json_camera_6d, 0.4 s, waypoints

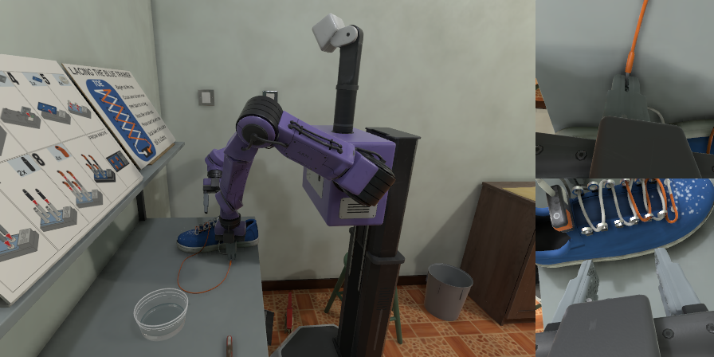R -202 121 1098, 4 94 -33, -99 1 -10, 60. L -122 260 962, -1 93 37, -100 -3 4, 2. Base. Camera 567, 2 -95 -31
{"right": {"position": [-0.202, 0.121, 1.098], "rotation": [0.096, -0.336, -0.937, -0.995, 0.008, -0.104], "gripper": 0.060}, "left": {"position": [-0.122, 0.260, 0.962], "rotation": [-0.044, 0.370, -0.928, -0.999, -0.025, 0.037], "gripper": 0.002}, "base": [0.000, 0.000, 0.000]}

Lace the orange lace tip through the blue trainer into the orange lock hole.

{"right": {"position": [-0.202, 0.120, 1.098], "rotation": [0.095, -0.336, -0.937, -0.995, 0.008, -0.104], "gripper": 0.060}, "left": {"position": [-0.124, 0.259, 0.973], "rotation": [-0.017, 0.376, -0.926, -1.000, -0.026, 0.008], "gripper": 0.000}, "base": [0.000, 0.000, -0.001]}
